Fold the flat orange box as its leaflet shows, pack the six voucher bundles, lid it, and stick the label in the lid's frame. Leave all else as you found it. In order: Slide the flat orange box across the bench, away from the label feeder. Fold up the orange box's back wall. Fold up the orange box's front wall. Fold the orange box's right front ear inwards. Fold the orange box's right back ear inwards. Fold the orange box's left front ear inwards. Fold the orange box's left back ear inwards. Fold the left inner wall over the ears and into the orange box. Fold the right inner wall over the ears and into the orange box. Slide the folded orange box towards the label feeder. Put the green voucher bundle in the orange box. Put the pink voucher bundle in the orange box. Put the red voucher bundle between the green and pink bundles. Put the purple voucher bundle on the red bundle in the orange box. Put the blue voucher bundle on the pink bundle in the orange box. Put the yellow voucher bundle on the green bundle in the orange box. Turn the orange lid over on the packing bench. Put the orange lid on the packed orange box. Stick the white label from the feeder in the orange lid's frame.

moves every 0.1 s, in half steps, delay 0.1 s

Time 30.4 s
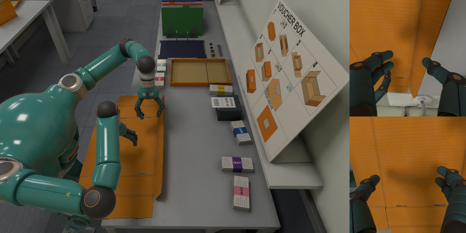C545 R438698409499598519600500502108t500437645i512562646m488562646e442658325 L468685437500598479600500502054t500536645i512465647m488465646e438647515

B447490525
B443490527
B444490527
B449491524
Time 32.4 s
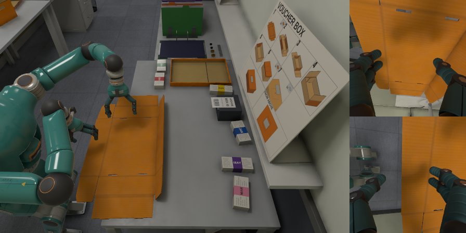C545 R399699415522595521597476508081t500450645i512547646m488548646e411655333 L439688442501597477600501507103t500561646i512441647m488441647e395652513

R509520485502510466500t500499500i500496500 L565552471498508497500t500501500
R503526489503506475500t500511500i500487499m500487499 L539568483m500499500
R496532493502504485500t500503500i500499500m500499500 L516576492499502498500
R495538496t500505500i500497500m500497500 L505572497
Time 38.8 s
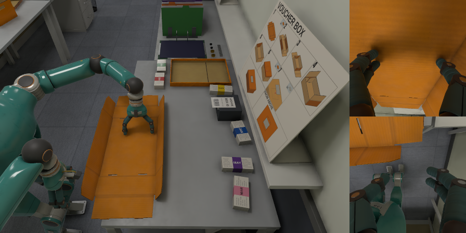C545 R406685345500600500500500400069t500456645i512543646m488543647e374644280 L453710435498597476600502501109t500564645i512437647m488438647e403663503

hold
Lt500500499
hold
Li500501500
R503502501 Lt500500501
hold
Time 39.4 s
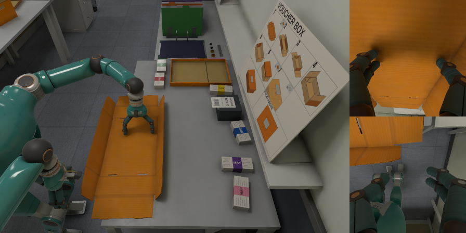C545 R406685345500600500501500400069t500456645i512543646m488543647e374644280 L454710435498597476600502500109t500564644i512437646m488438647e404663503

hold
R503500501 Li500501502
R503504501t500492500i500508500m500508500
R504508500t500487500i500513500m500513500e495498496
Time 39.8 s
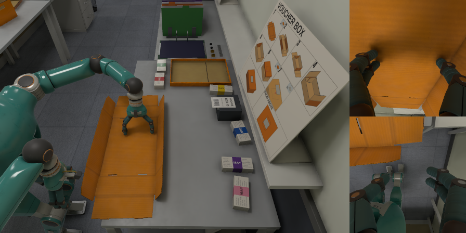C545 R406685345500600500501500400070t500456645i512543646m488543647e374644280 L453710435499597476600501501109t500564645i512437646m488438647e403663503

R506518499e495500496
R506528499e495502496
R505544497e497512495
R505558497t500499500 Li500502502
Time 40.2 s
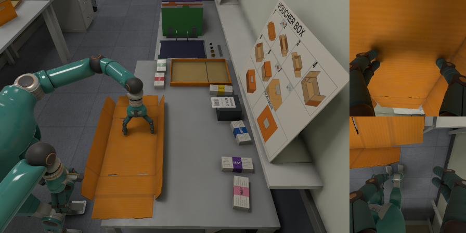C545 R407690345500600500501500400094t500444645i512555647m488555647e374644279 L453710435499597476600501501109t500564646i512437646m488438647e403663503

R510562496
R521552496
R538530497 Lt500499500
R563504498
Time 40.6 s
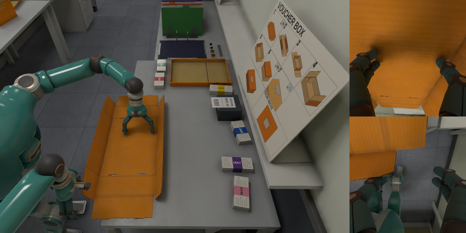C545 R409702344499600500501500400095t500443645i512555647m488555647e374648278 L453710435499597476600502501109t500564646i512437646m488438647e403663503

R578486508
R584480525
R580482544e562496553
R569488561e562494560
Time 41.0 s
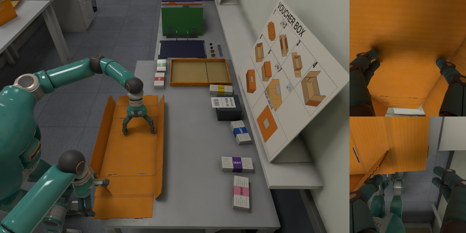C545 R425699347499600500501500400095t500443645i512555647m488555647e383651284 L454710435498597476600502501109t500564645i512437646m488438647e403663503

R552494576e563504567
R534504587t500499500e558506570
R514512590
R493520590 Li500503502
